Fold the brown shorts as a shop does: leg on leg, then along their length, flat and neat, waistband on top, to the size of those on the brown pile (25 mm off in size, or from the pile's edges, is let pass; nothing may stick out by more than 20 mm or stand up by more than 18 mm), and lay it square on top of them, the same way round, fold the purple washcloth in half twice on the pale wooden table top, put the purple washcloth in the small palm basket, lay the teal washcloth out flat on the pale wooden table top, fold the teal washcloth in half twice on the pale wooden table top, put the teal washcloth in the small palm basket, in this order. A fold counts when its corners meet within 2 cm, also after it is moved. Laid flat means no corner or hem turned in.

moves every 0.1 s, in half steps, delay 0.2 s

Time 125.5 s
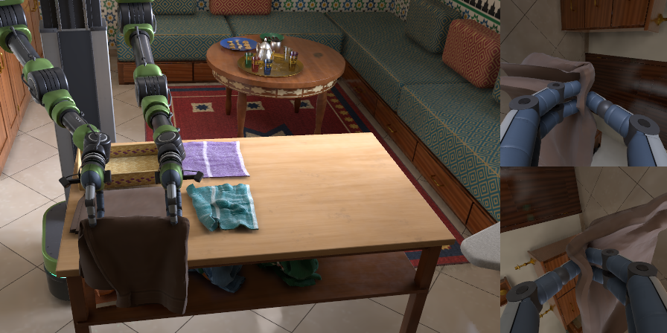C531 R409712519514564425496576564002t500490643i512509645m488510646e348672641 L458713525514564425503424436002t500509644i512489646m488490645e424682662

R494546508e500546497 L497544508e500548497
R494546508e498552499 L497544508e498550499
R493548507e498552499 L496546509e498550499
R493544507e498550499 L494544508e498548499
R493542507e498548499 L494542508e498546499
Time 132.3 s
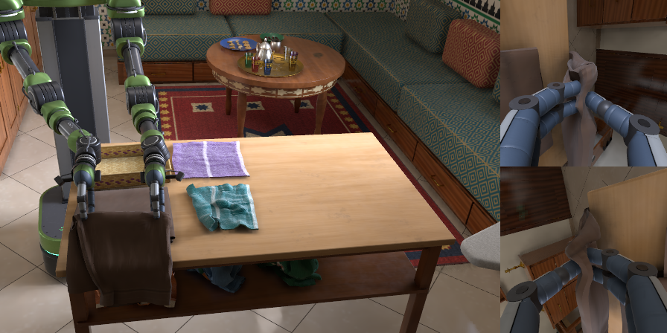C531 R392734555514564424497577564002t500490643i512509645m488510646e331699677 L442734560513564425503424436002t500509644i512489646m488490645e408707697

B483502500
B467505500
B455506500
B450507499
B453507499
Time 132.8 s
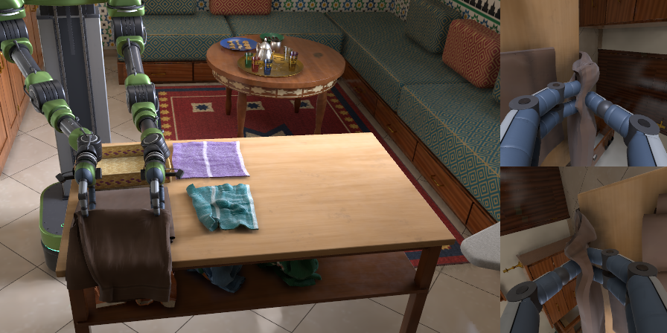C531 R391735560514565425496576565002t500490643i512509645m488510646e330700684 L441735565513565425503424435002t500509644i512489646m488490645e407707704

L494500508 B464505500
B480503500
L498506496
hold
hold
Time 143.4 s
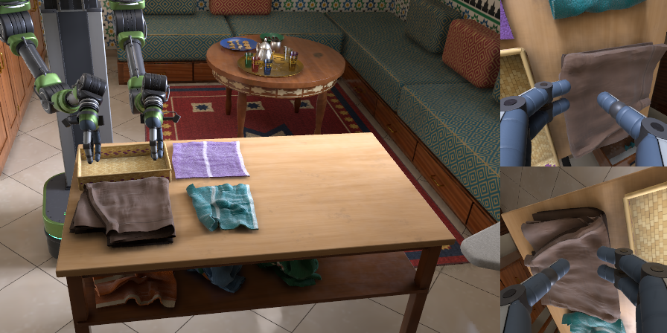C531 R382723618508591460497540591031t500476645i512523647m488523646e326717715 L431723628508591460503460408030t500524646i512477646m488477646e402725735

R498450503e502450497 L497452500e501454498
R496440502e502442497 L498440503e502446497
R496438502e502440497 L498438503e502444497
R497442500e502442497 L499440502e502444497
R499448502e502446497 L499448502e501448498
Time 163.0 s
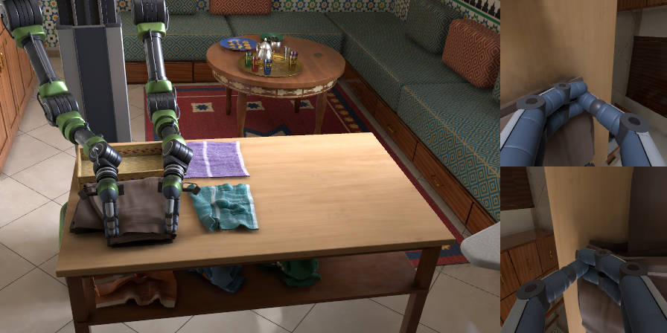C531 R409749558515582445479557579000t500498644i512502646m488504645e349708672 L450749566499582443498443418000t500501644i512496646m488496646e431714696

R499466516 L500466514
R496464524 L497466525
R493476534 L494476533
R491490538 L494492537
R492510536 L495508535
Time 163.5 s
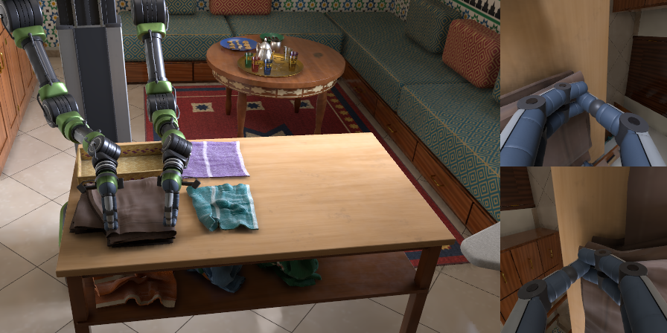C531 R408743560515582445479557579000t500498644i512503646m488504645e347711675 L449743567499582443498443418000t500501644i512496646m488496645e431716698

R493524531 L495524531t500496498i500505498m500504499
R494536523t500503498i500496498m500498499 L497536522t500501500i500501500m500500501
R498538513t500506497i500495497m500497498 L500540514t500502500i500499500m500499500
R500530507t500510495i500491496m500493497 L500530507t500499500i500500499
Lt500494498i500504498m500504498
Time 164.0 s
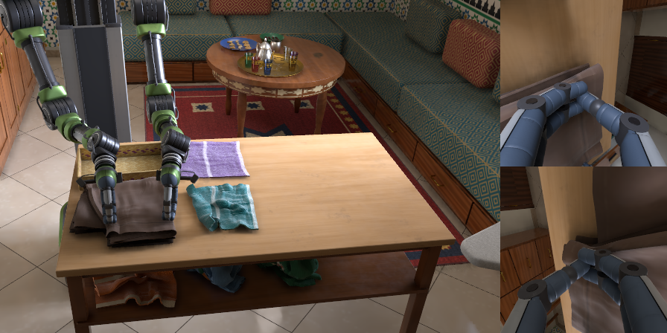C531 R406744567515582445479557579000t500498644i512503646m488504645e344716681 L447744574499582443498443418000t500501644i512496646m488495646e429721704

Lt500489495i500508497m500507497
R502502501 L503502502t500489494i500509496m500508496
R500490503 L502488504
R499476504 L503474507
R495466511 L500466514t500491495m500507497
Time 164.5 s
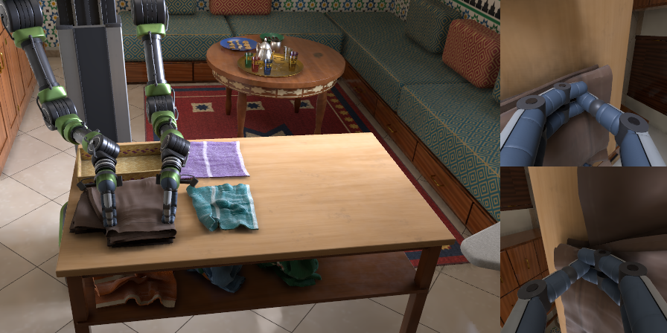C531 R405748568515582445479557579000t500498644i512502646m488504645e343717681 L447748575499582443498443418000t500501644i512496646m488496645e428721705

R489468519 L499468522
R484478526 L498480530
R481492531 L496494534
R482510529 L496510534
R484526526 L497524529t500495497i500506498m500505498
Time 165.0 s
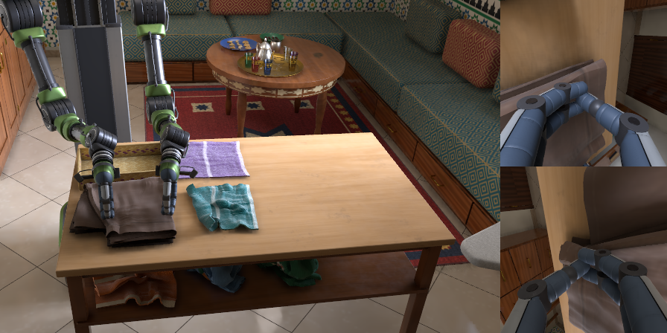C531 R403742571515582445479557579000t500498644i512503646m488504645e342719684 L446742579499582443498443418000t500500644i512496646m488495645e428723708

R490536518t500503498i500496498m500498499 L499536522t500502500i500501500m500500501
R495538511t500506497i500495497m500497498 L500538514i500499500m500499500
R498530506t500510495i500491496m500493497 L501530508t500499500i500500499
L500516503t500494498i500504498m500503498
Lt500489495i500508496m500507497
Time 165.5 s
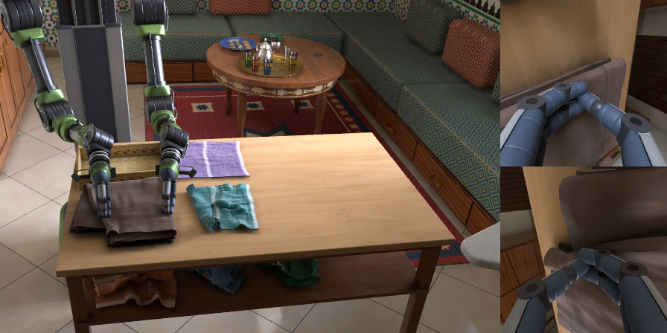C531 R400745576515582445479557579000t500498644i512503646m488504646e338723688 L445746584499582443498443418000t500502644i512495646m488495646e426726713

Lt500489495i500509497
Lm500507497
Li500508497
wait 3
R502490504 L502488504
R500476507 L503474507
R495466514 L501466516
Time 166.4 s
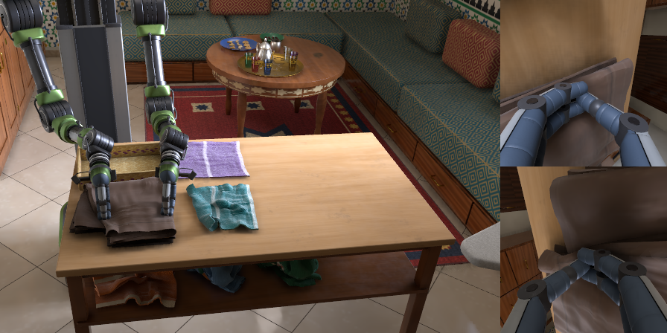C531 R399748576515582445479557579000t500498644i512502646m488503645e338723689 L445748584499582443498443418000t500501644i512496646m488496645e426726714

R491468520 L499470522i500508496
R486480527 L498480530500502500500
R484494530 L496494534
R485510528 L496510534
R487524525 L497526529500502500500t500497498i500504498m500503499
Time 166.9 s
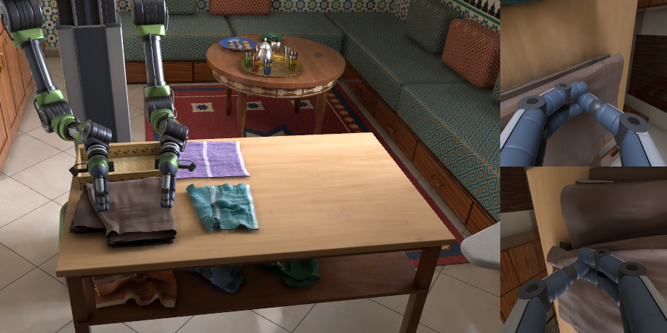C531 R397742579515582445479557579000t500498644i512502646m488503645e336725691 L444742588499582443498443418000t500500644i512496646m488496645e426727716

R492536519t500503499i500497499m500499500 L499536522t500502500i500499500m500499500
R496540512t500501500i500498499m500501500 L501540513t500503500
R498530506t500505498i500495498m500497499 L503528507t500499500
R500516503t500511495i500491496m500493497 L502516504t500494498i500504498m500503499
Rt500512494i500491495m500493496 Lt500489495i500508496m500507497
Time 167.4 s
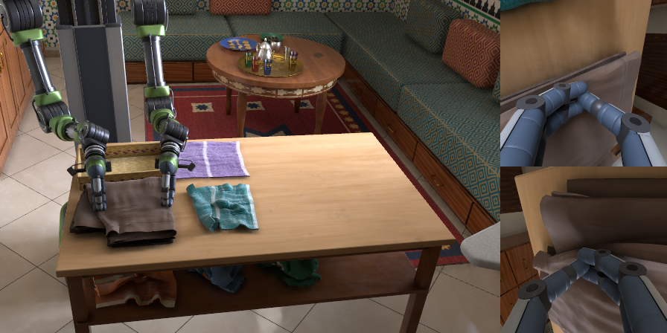C531 R394746584515582445479557579000t500497645i512503647m488504646e332728695 L443746594498582443497443418000t500503644i512495646m488495646e424730722

R502504501m500493497 L502504501t500489495i500509496m500508497
R500492503i500491496 L503490502m500507497
R500478507i500491496 L501476506
R496468512 L501468513500502500500
R493468520 L498470523
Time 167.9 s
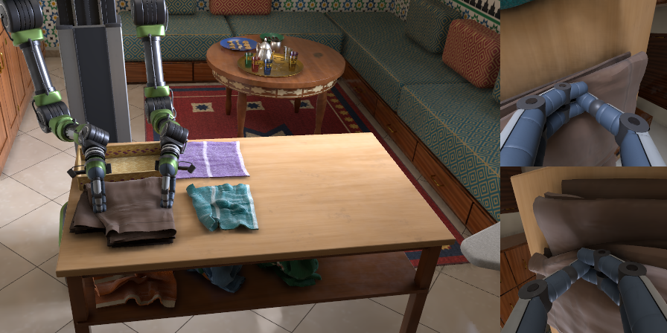C531 R394747585515582445479557579000t500499644i512502646m488503645e332728696 L443747594498582443497443418000t500500644i512496645m488496645e424730722

R489480526 L498480530
R487494530 L498494535499502502500
R487510530 L497510532
R489524526 L497526529500502500500t500496497i500505498m500504498
R492536519t500498501i500501500m500502501 L499536522t500502500i500500501m500499500
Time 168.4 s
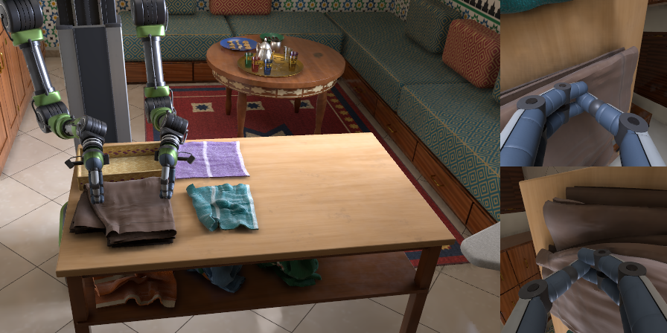C531 R391741589515582445479557579000t500499644i512502646m488504646e330729698 L442741599497582443496443418000t500500644i512496646m488496645e424731725

R495540511t500508496i500492496m500495497 L502540514t500503500i500499500
R499530504t500511494i500490495m500492496 L503530507t500498499i500502499m500501500
Rm500492496 Lt500492497i500506497m500505498
Lt500488495i500508496m500508497
R503504502 L504504501t500489495m500507497
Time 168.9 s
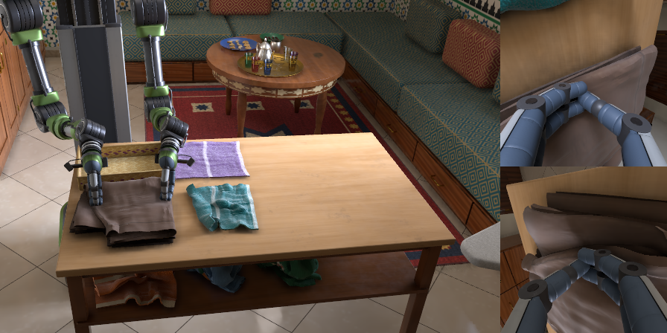C531 R389747593515582444479558579000t500499644i512502646m488503645e327731703 L442747603497582443496442418000t500503644i512495646m488495645e422733730

R502492504 L503492502
R500478507 L504476505
R496470512502500501500 L501468513502502501500
R493468520 L499468522504502501500
R489480526504500501500 L497480529506502499500
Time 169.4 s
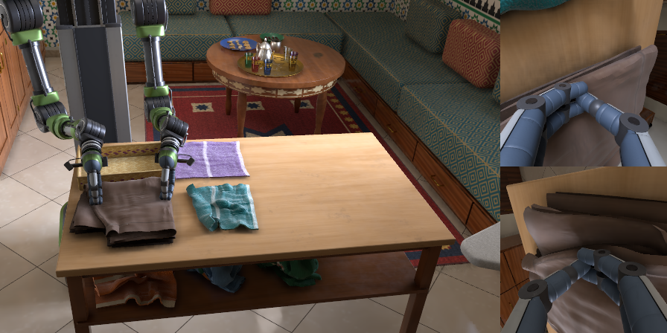C531 R389746593515582445479557579000t500499644i512502646m488503645e327731703 L441746603497582443496443418000t500500644i512496646m488496645e422733730

R488494531506500502500 L496494534506502499500
R488510531506500502500 L495510531504502501500
R489524526 L498524528504502501500t500493496i500507497m500506497
R493536520503500502500 L501536520t500499499i500502499m500501499
R498538510 L501540513t500501500i500500501m500499500
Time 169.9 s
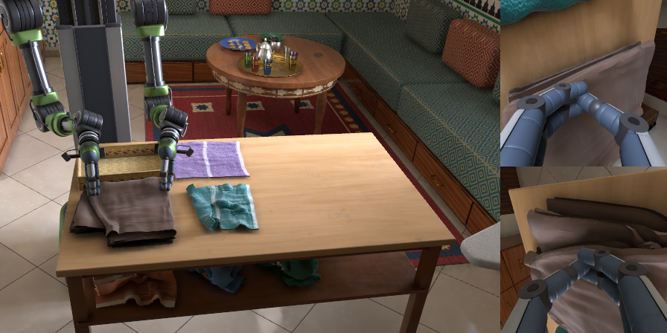C531 R386742599514584447479555581000t500499644i512502646m488503645e325732705 L440741610496584445494445416000t500500644i512496646m488496645e421734733

R501530506 L501530506t500495499i500504499m500503499
R500518503 Lt500490495i500508496m500507497
Lt500489495i500509496m500508497
L504506501
hold
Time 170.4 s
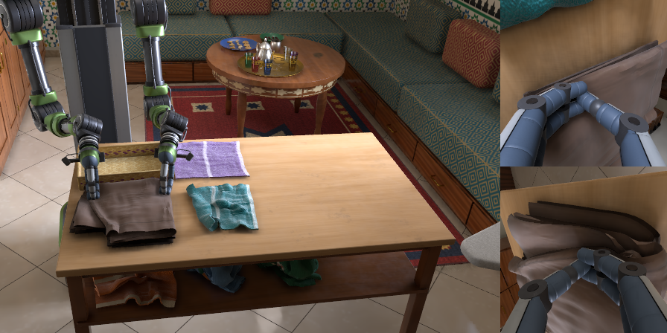C531 R385748601513585448478553582000t500499644i512502646m488503645e323733708 L440747612496584447494446416000t500501644i512495646m488496645e420734737

hold
hold
hold
hold
L503506500
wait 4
R503490502503500500500 L503490502504500501500
R501474506506500502500 L502476504507502500500
R498466510515500503500 L499466512516502499500
R495468518523500506500 L496470519521502498500
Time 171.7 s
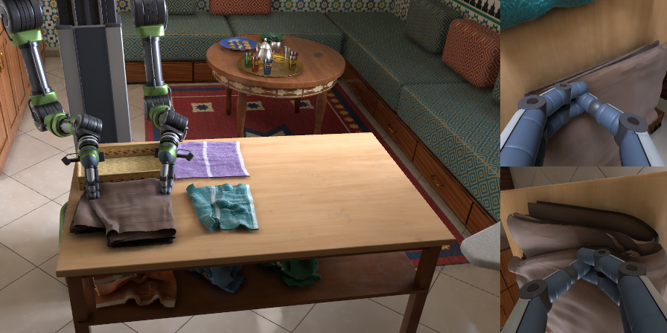C531 R385747602513585449478553582000t500499644i512502646m488503645e323733708 L440747613496585447494447415000t500500644i512496646m488496645e420734736

R490480525530500509500 L496480527529502496500
R489492529535500510500 L495494531537504496500
R489510529533500509500 L497510529537504496500
R492524526529500508500 L496524527531504497500
R493536520523500506500t500500499i500499499m500499500 L498536520523502499500t500501500i500501499m500501500
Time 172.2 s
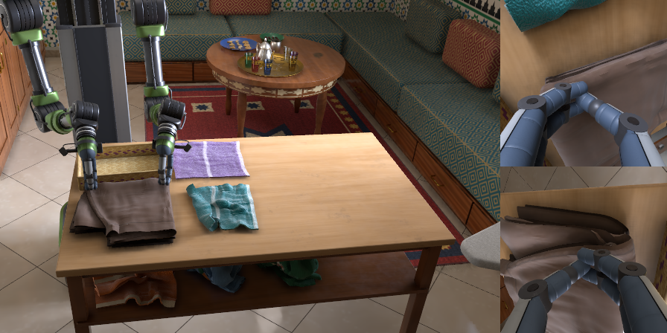C531 R382742607509594467476534591000t500499644i512502646m488503645e327731703 L438741618497594466491466407000t500500644i512496646m488496646e422733730

R496538512514500505500t500506498i500494498m500497499 L498540513514502500500t500500501m500501500
R498528506t500511495i500491496m500493497 L500530507507500500500t500495498i500504498m500504498
R500516503 Lt500490495i500508497m500507497
Lt500489494i500509496m500508496
R503502500
